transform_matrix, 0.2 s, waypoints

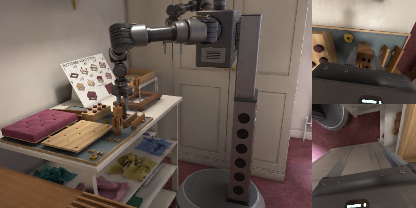R 429 -401 253, 0 0 -100, 100 -1 0, 110. L 492 303 68, 0 0 -100, -97 23 0, 36. Base. Camera -171 1551 575, 34 -88 -33, -94 -35 -3
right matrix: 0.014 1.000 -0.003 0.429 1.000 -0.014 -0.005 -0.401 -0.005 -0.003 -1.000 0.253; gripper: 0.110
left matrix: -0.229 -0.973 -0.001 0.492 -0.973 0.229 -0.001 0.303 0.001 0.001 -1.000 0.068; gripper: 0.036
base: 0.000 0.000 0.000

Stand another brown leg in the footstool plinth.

left matrix: -0.229 -0.973 0.000 0.492 -0.973 0.229 0.000 0.303 0.000 0.000 -1.000 0.079; gripper: 0.026
